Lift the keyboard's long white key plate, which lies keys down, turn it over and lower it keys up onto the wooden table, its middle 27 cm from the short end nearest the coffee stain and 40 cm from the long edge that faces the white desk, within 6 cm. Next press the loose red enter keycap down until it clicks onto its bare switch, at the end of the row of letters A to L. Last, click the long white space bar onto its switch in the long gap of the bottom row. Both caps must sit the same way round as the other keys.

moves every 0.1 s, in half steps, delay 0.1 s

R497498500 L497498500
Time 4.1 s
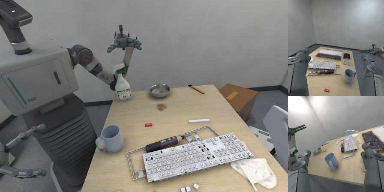C532 R407583322592507538533537413126t500425646i512574647m488574647e279623337 L469541429520507402402499480126t500575645i512426647m488426647e425622507

R496488502e497488495 L496490502
R497472503498500499500e491466489 L495472503498500499500e501480496
R497456503e488446490 L495458506e498464496
R496460502e488444495 L496458505e493460499
R497476500e491456498 L500474500e489468504
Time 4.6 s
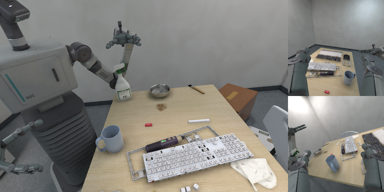C532 R407577323592507538534536413126t500425646i512574647m488574647e277617335 L469535430520506402402500480126t500575645i512426647m488426647e426619507

R501494498502500501500e495478496 L501492496502500501500
hold
hold
R499496502
hold
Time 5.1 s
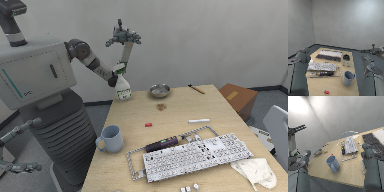C532 R408576322592507538533537413126t500425646i512574647m488574647e276611335 L469534429520507402402499480126t500575645i512426647m488426647e424615507

R498498506510500501500t500504500i500496500m500496500 L501492496502504504500
R506502511536502505500t500509500i500491500m500491500 L518482476507518519500
R517508517560504507500t500512500i500489500m500489500 L535472454514530533500
R522510517573504508500t500510500i500489500m500489500 L544466440518534540500
R522506514576504507500t500508500i500489500m500489500 L542468439520530541500
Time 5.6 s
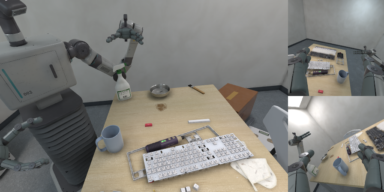C532 R410577325593499538530561427110t500436646i512563647m488563647e277614338 L474531423504516401401484494126t500575645i512426647m488426647e436606511

R519502509576504507500t500506500i500489500m500489500 L539470443518526540500
R520502504576502507500t500505500i500489500m500489500 L534474445517524539500
R521500500576502507500t500506499i500489499m500489499 L530478447517520536500
R522500496577502509500t500507500i500489500m500489500 L528482453516514530500
R523500491576502507500t500508500i500488500m500488500 L522486463513510525500
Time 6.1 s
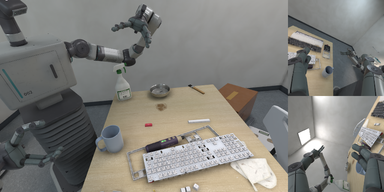C532 R416578326594483529523595481083t500446646i512546647m488546647e280619345 L483525408475528407413452509126t500575645i512426647m488426647e458579515

R525500490576502507500t500509500i500489500m500489500 L515488471510508519500
R526500488574500509500t500509500i500495500m500495500 L514490472508506518500
R526500485574500509500t500509500i500496500m500496500 L512490474508506518500
R529500482576498507500t500509500 L514492472510506519500
R531500482577498506500t500501500 L515494471513506519500
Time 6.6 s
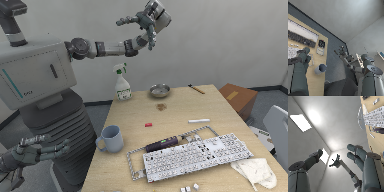C532 R424579322596475514516587546059t500459646i512535647m488535647e283621348 L488523401463531413424436510126t500575645i512426647m488426647e465562514

R533502481577498506500t500511498i500489498m500489498 L515494468513504519500
R534504482577498509500t500504500i500499500m500499500 L516496463516504522500
R535504480577496509500i500502500m500502500 L523496449522504532500
R537504482578496507500 L532500433530504542500
R539504483578496507500t500499500 L535508420539500547500
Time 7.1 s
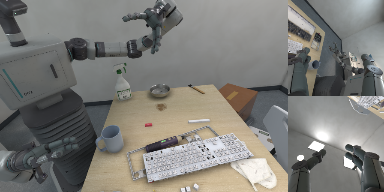C532 R433580317597477500510540591050t500466646i512532646m488532646e288620343 L494523390451534420441419501126t500575645i512426647m488426647e473560498

R542504486577496509500 L537518418543496548500
R543502487576496507500 L535530417549490548500
R543504490576496507500 L535546420551484545500
R543502493577496509500 L534560424554478539500
R543502493576496510500 L532572430555476532500
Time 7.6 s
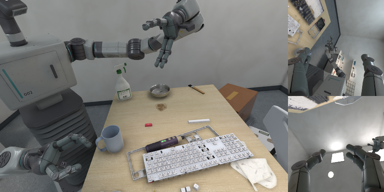C532 R445582313599487490506473596052t500465646i512534646m488534646e296615334 L504532369440542432480410462126t500575645i512426647m488426647e478554468

R545502494576498510500 L530582438554474523500
R546502495577498512500 L527588447551474515500
R547500498576498513500e554476475 L527592457546474505500
R545496500573498513500e554476478 L524594463544476498500
R544494504575500515500e555476482 L523598467545476491500
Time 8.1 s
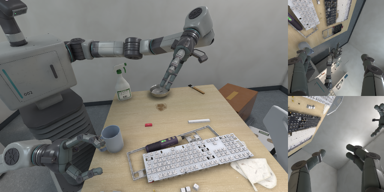C532 R457584312599503489509419558052t500465646i512534646m488534646e306609325 L512555355446561442506434425126t500575645i512426647m488426647e477548451

R541496501573502516500 L523596470544478483500
R540494503573502516500 L524594476541480477500
R536492502572504518500 L523592480539482473500
R533490502571506519500 L522590484538482469500
R531490501570506521500 L520582486534484466500
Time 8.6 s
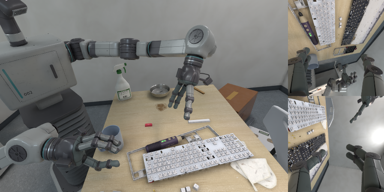C532 R468584312597523496523403497052t500465646i512534646m488534646e320604322 L520581349468587462513464408126t500575645i512426647m488426647e473545439

R527490500568508522500 L518578489531486464500
R524488500568508525500 L518578489531488461500
R517488499568510525500 L516574490528490461500
R514486496566512525500 L515568492528492461500
R511486496567512526500 L515568495528492458500
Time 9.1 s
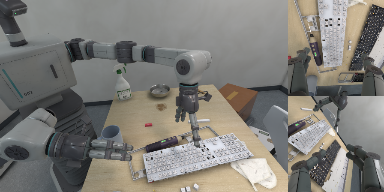C532 R476582312590543510539433436052t500465646i512534646m488534646e336597323 L527604346504599488516488402126t500575645i512426647m488426647e468546430

R507486495566512528500 L515564495527494457500
R501488496566514528500 L515564497525494459500
R497488495557512526500 L514556496523496462500
R495494496532508515500 L506530500513498476500
R497494497512502505500
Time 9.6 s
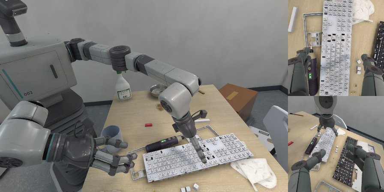C532 R476580311582552525540480411052t500465646i512534646m488534646e345592324 L533619345535593508518502402126t500575645i512426647m488426647e463550421

hold
hold
R499496502
hold
R497496500
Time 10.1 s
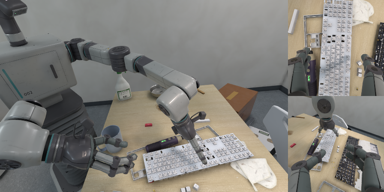C532 R477580311581552526540482410052t500465646i512534646m488534646e346591324 L533619345536593508518502402126t500575645i512426647m488426647e462550420

R494494500
hold
hold
hold
R497496500 L496494505
R499494502e505498491 Le498506490
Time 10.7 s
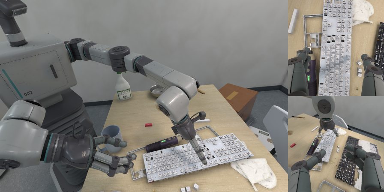C532 R476580311581552526540482410052t500465646i512534646m488534646e346591324 L533619345536593508518502402126t500575645i512426647m488426647e462550420

R499492502e509506487 L495492503e507510498
Re513518485 Le519518506
Re516526485 L497492503e526520509
Re519532482 Le528524511
R496492502e521534481 Le527526508
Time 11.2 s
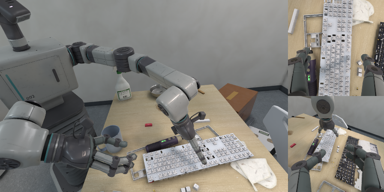C532 R476580311581552526540482410052t500465646i512534646m488534646e347594321 L532619345536593508518502402126t500575645i512426647m488426647e467552424

Re523536480 Le526528507
R496492502e526534480 Le524528503
Re524532481 L496494502e521528500
R499496502e522528484 Le517528496
Re519520487 L497496503e511524494
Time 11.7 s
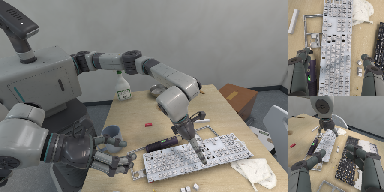C532 R476580311581552526540482410052t500465646i512534646m488534646e352604316 L532619345536593508518502402126t500575645i512426647m488426647e476558428

R496496502500500500500 L497496503e507518492
R496498502
hold
hold
R497500500
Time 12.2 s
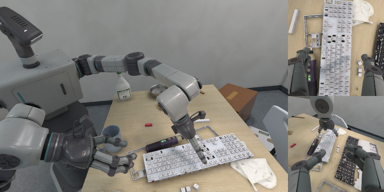C532 R476580311581552526540482410052t500465646i512534646m488534646e354607314 L532618345536593508518501402126t500575645i512426647m488426647e478561430

hold
hold
R496496499519504509500 L509516502499500507500
R491492495544510520500 L523540504497498519500
R488492492559512527500 L532556506496498523500
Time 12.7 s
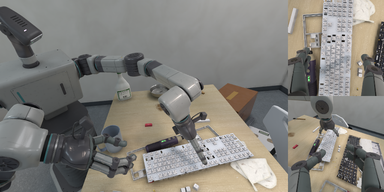C532 R476579311580553529539491408052t500465646i512534646m488534646e354607315 L534621345533594508518502402126t500575645i512426647m488426647e478562429

R487494491563512531500 L529554506497500521500
R482494493565510532500 L517546504498500514500
R478494492566510531500 L505538504
R475498492564508529500 L499532504
R474498491563506528500 L496530505t500499500i500501500m500501500
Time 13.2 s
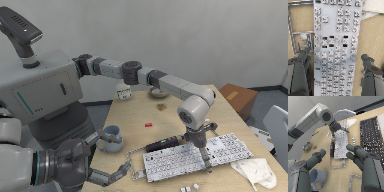C532 R472579309570550551524551417052t500465646i512534646m488534646e359603316 L539634346520598507519503402126t500575645i512426647m488426647e473569420

R471500491563504528500 L496520502t500493500i500507500m500507500
R469504489560504528500 L495508503t500488500i500512500m500512500
R477504493543502521500 Lt500489500i500511500m500508500
R489500498519500509500 Lt500494501i500501501m500501501
R496498502504500501500 Lt500482505i500513504m500513504
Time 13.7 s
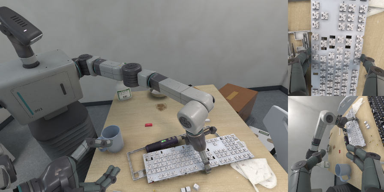C532 R466579307562535570507587450052t500465646i512534646m488534646e360603317 L539638346520598507519503402119t500568645i512433646m488433646e473571420

Lt500464505i500528505m500528505
Lt500454501i500538503m500537503
hold
Lt500453499i500538502m500537502
hold
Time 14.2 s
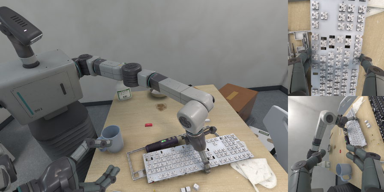C532 R466580307562535570507587450052t500465646i512534646m488534646e360603317 L539638346520598507519503402115t500567646i512434647m488435647e473571420

hold
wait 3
L495474503
L495450503
L493434502
R495496503 L489430504497500500500
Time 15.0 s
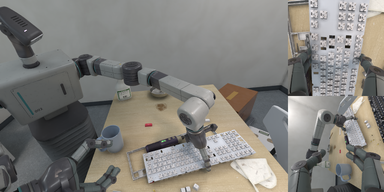C532 R466580307562536570507586450052t500465646i512534646m488534646e360603317 L539633346520598507519503402115t500567646i512435647m488435647e473570420

L476434500494502500500
L464438498492502501500
L446446492487502502500
L433450489483502501500
L421450487480502501500
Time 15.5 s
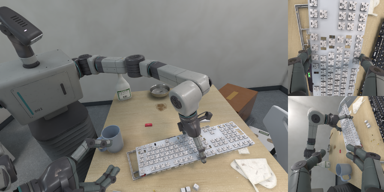C532 R466580307562535570507586450052t500465646i512534646m488534646e360603317 L531619344520598499518496402115t500567646i512435647m488435647e478564429

L420452486479502503500
L418452484479504503500
L414452483477504502500
L414452483477504502500
L418452484479504503500
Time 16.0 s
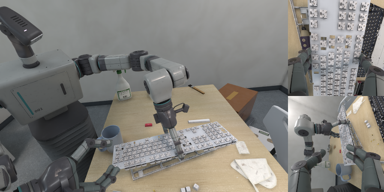C532 R466580307562535570507586450052t500465646i512534646m488534646e360603317 L509607339519596478515475404115t500567646i512435647m488435647e483562445

L417454483479504503500
L417454483479502503500
L417454486479502503500
L415452485477504502500
L418454484479504500500
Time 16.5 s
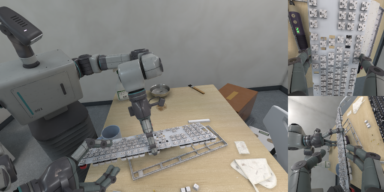C532 R466580307562535570507586450052t500465646i512534646m488534646e360603317 L490597335517591462513460409115t500567646i512435647m488435647e484562450

L421456484480504501500
L448470492487502502500
L479486497
hold
hold
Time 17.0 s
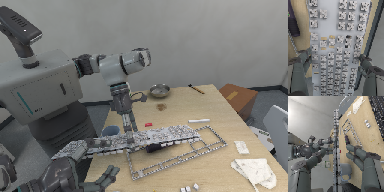C532 R466580307562535570507586450052t500465646i512534646m488534646e360603317 L478591332516586452512450414115t500567646i512435647m488435647e484561451

hold
hold
L496492502
L495490503
hold
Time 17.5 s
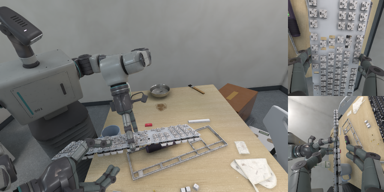C532 R466580307562535570507586450052t500465646i512534646m488534646e360603317 L478591332516586452512450414115t500567646i512435647m488435647e484561451

hold
hold
R497498500 L497498500
R497500500e497488500 L497500500e497494497
Re493476505 Le493484502
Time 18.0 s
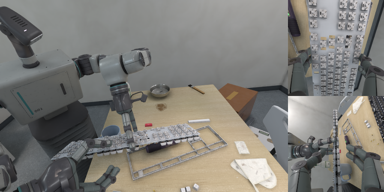C532 R466580307562535570507587450052t500465646i512534646m488534646e360603317 L478591332516586452512450414115t500567646i512435647m488435647e484560451

Re491462511 Le489476504
Re493454515 L497494503e487474502
R496498505e493454515 L497494503e486476501
R497498503e495460512 Le489480501
Re499470507 L497496500
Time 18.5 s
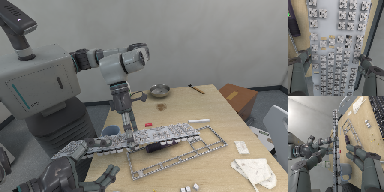C532 R466579308562535570507586450052t500465646i512534646m488534646e357596319 L478590333516586452512450414115t500567646i512435647m488435647e482554453

L497496500
hold
hold
hold
hold
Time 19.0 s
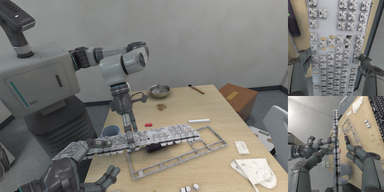C532 R466580307562535570507587450052t500465646i512534646m488534646e357593320 L478591332516586452512450414115t500567646i512435647m488435647e481553453

hold
Le498484496
L497496500e497466497
Le496456499
Le496460499
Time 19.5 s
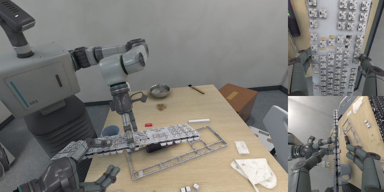C532 R466580307562536570507586450052t500465646i512534646m488534646e357593320 L478591333516586452512450414115t500567646i512435647m488435647e481549454

Le496468499
hold
hold
hold
R502510525502502501500t500502500i500499500m500499500
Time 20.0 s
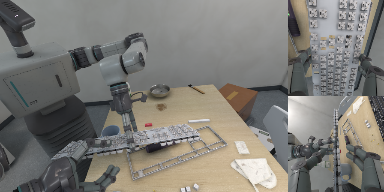C532 R466580307562535570507586450052t500465646i512534646m488534646e357593320 L478591333516586452512450414115t500567646i512435647m488435647e480542454

R506522551504502501500t500505500i500495500m500495500
R509530563t500505500
R508524558503502500500t500505500i500495500m500495500
R508522549502502501500t500504500i500495500m500495500
R504518541t500509498i500493499m500493499
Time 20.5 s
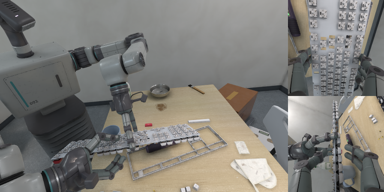C532 R469586319563534570505588452041t500470646i512529646m488529646e356601326 L478591333516586452512450414115t500567646i512435647m488435647e480542454

R500508524502500501500t500502500i500499500m500498500
Ri500500501
Ri500501501
Rt500502500i500498500m500498500
Rt500505500i500494500m500496500
Rt500505500m500496500
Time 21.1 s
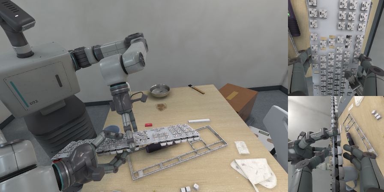C532 R469588323563534570504588453035t500474646i512526647m488525646e355604328 L478591333516586452512450414115t500567646i512435647m488435647e480542454

Rt500505500i500495500m500496500
Rt500505500i500494500m500496500
Rt500505500i500494500m500496500
Rt500505500i500497500m500496500
Rt500507498i500494498m500496499
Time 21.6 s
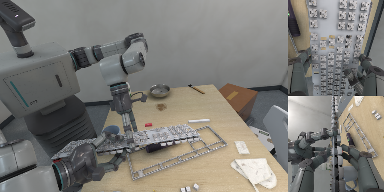C532 R469588323563534570504588453021t500481646i512519647m488520646e355604328 L478591333516586452512450414115t500567646i512435647m488435647e480542454

Rt500521490i500482493m500485494
Rt500533480i500472486m500474488
Rt500536477i500469484m500471486
Rm500470486
Ri500472487
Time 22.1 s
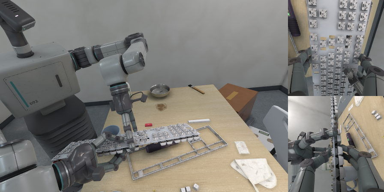C532 R470588323563535570504588453016t500484645i512515645m488519646e355604328 L477591333516586452512450414115t500567646i512435647m488435647e480542454

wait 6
Lt500476503i500519503m500518503
Lt500501500i500500501m500500501
Li500499500m500499500
Lt500501500i500499500m500499500
Ri500472487m500469485 L497498500t500502500i500499500
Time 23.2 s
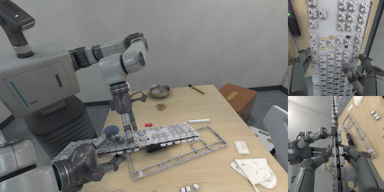C532 R469588323563535570504588452015t500485644i512516646m488519646e355605328 L478590333516586452512450414120t500569646i512432647m488432647e480542454

Lt500503500i500499501m500499501
Lt500507500i500496501m500496501
Lt500505499i500495500m500495500
hold
Li500499500
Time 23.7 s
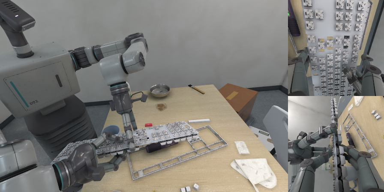C532 R469588323563535570504588453015t500485644i512516646m488519646e355605328 L478590332515586452512450414126t500575646i512426647m488426647e480542454

L501486508i500501500
L509464521i500501500
R496494502496500499500 L515448529
R496490505487500497500 L516446530
R495486506477500496500 L513454525504500498500
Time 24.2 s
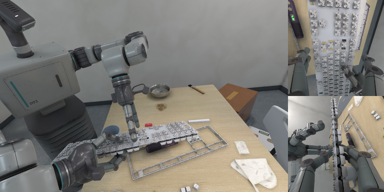C532 R469588323563536569504587451015t500485644i512516646m488519646e355604328 L480584336516586452512450414126t500575645i512426647m488426647e481541458

R495484506467500495500 L510460516507500498500
R496484507458500493500t500533480m500468484 L505472504513500498500
R495482509454500492500 L500482497515498497500
R494480513451498492500 L498486493518498497500
R494482513450498494500 L497488492518498497500
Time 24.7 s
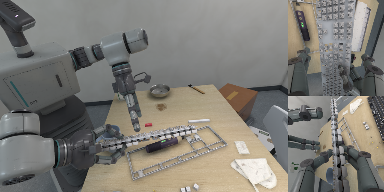C532 R469586325565554554508565425015t500485644i512516646m488519646e354603326 L482577339517590460512458410126t500575645i512426647m488426647e480537456

R494486516450500494500 L498490490517498496500
R496486517450500494500 L498490490517498496500
R494488519450500494500 L498490490517500496500
R494488516451500492500 L497490492517500499500
R494492519450500491500 L497490492518498497500
